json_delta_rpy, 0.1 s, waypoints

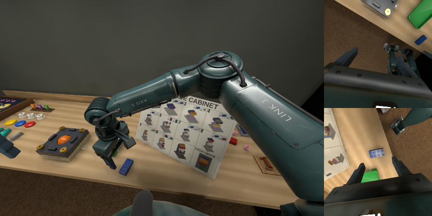R 364 113 967, 0 -2 -100, -90 44 -1, 77. L 321 399 1102, 1 -1 -100, 0 -100 1, 110. Base. Camera 116 -12 1355, 80 -11 -59, -14 -99 0

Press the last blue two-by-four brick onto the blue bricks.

{"right": {"position": {"x": 0.5, "y": 1.7, "z": -49.0}, "rotation": {"roll": 0.0, "pitch": -0.1, "yaw": 4.0}}, "left": {"position": {"x": -0.2, "y": -0.5, "z": 0.1}, "rotation": {"roll": 0.5, "pitch": 0.6, "yaw": 0.0}}, "base": {"forward": -0.1, "left": 0.2, "turn_left": 0.0}}
